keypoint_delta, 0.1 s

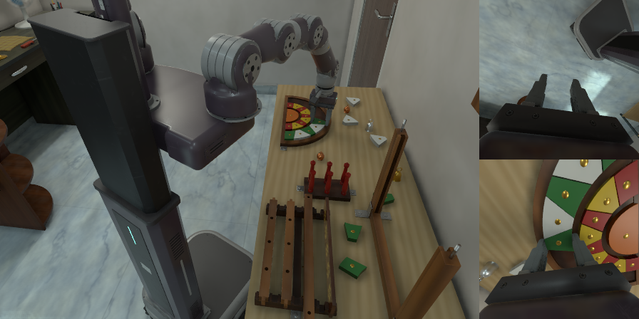R 289 713 1065, 0 100 0, -91 0 41, 49. L -431 593 1065, 0 100 0, 5 0 -100, 47. Base. Camera 745, -3 65 76, 100 4 0

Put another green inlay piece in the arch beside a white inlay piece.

R500500500509500496491500504 L500500500500500500500500500 B500500500
